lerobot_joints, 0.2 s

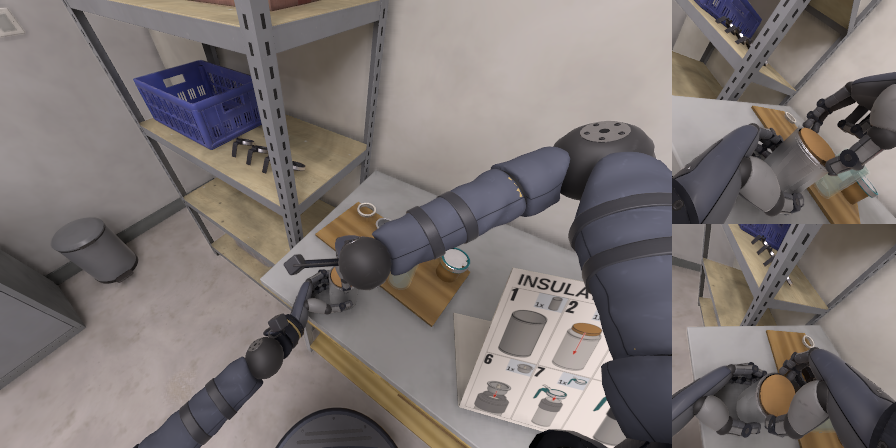R joints 97 23 -115 127 -135 81 -65, 429 -38 122, 0 0 -100, 100 0 0, 60, tips 15 9 125, 24 84 126, 6 83 125, -10 41 62, -21 40 56. L joints -5 24 -43 109 -36 -11 134, 427 -32 50, 25 -95 -19, -97 -26 0, 67, tips 15 -7 124, 21 -88 126, 4 -89 125, -13 -87 122, -27 -86 109. Torso joints 757. Camera 128 -4 617, 67 -3 -74, -5 -100 0
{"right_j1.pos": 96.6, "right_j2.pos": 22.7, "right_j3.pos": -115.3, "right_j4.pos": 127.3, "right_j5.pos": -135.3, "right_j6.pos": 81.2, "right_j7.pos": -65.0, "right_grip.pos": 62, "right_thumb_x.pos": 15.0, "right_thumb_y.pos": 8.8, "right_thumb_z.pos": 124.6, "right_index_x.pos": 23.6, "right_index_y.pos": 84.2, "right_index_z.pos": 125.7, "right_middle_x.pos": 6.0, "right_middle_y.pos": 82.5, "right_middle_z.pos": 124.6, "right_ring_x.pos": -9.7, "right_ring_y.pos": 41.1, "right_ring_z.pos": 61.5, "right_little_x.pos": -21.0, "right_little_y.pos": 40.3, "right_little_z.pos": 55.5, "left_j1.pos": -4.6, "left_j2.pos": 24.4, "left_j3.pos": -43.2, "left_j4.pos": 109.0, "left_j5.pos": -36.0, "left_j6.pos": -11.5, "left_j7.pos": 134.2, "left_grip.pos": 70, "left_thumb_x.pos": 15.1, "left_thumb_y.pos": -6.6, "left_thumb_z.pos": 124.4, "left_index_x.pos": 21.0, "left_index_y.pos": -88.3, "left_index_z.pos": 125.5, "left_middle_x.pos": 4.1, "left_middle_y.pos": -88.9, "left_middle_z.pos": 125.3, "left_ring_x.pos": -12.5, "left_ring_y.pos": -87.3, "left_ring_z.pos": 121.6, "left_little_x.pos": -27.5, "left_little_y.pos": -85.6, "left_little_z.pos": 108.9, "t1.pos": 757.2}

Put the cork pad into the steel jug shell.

{"right_j1.pos": 96.5, "right_j2.pos": 22.8, "right_j3.pos": -115.4, "right_j4.pos": 127.2, "right_j5.pos": -135.2, "right_j6.pos": 81.0, "right_j7.pos": -65.2, "right_grip.pos": 76, "right_thumb_x.pos": 15.0, "right_thumb_y.pos": 0.8, "right_thumb_z.pos": 124.6, "right_index_x.pos": 23.6, "right_index_y.pos": 92.2, "right_index_z.pos": 125.7, "right_middle_x.pos": 6.0, "right_middle_y.pos": 92.5, "right_middle_z.pos": 125.6, "right_ring_x.pos": -9.8, "right_ring_y.pos": 40.7, "right_ring_z.pos": 61.6, "right_little_x.pos": -21.1, "right_little_y.pos": 39.8, "right_little_z.pos": 55.8, "left_j1.pos": -4.6, "left_j2.pos": 24.4, "left_j3.pos": -43.3, "left_j4.pos": 109.0, "left_j5.pos": -35.9, "left_j6.pos": -11.5, "left_j7.pos": 134.2, "left_grip.pos": 54, "left_thumb_x.pos": 15.2, "left_thumb_y.pos": -10.4, "left_thumb_z.pos": 124.4, "left_index_x.pos": 21.0, "left_index_y.pos": -87.4, "left_index_z.pos": 125.6, "left_middle_x.pos": 4.1, "left_middle_y.pos": -88.1, "left_middle_z.pos": 125.3, "left_ring_x.pos": -12.4, "left_ring_y.pos": -86.1, "left_ring_z.pos": 121.6, "left_little_x.pos": -27.7, "left_little_y.pos": -86.0, "left_little_z.pos": 109.2, "t1.pos": 757.1}
